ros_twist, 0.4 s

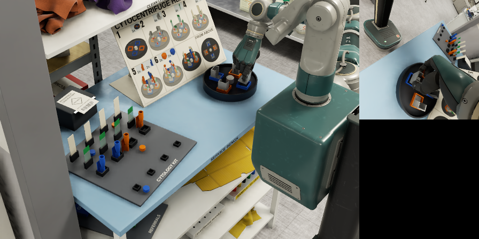R 497 -417 76, 13 -9 -99, -25 96 -13, 16, tips 16 26 124, 15 69 125, 6 45 63, -10 43 56, -22 41 51. Base. Camera -343 834 1113, 52 -56 -64, -74 -68 0

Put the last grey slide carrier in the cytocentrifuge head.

twist: {linear: {x: -0.002, y: -0.001, z: -0.020}, angular: {x: 0.00, y: -0.03, z: 0.00}}
gripper: {position: 0.001}
thumb: {thumb_x: 0.000, thumb_y: 0.000, thumb_z: 0.000}
index: {index_x: 0.000, index_y: 0.000, index_z: 0.000}
middle: {middle_x: 0.000, middle_y: 0.000, middle_z: 0.000}
ring: {ring_x: 0.000, ring_y: 0.000, ring_z: 0.000}
little: {little_x: 0.000, little_y: 0.000, little_z: 0.000}
cmd_vel: {linear: {x: 0.000, y: 0.000}, angular: {z: 0.000}}
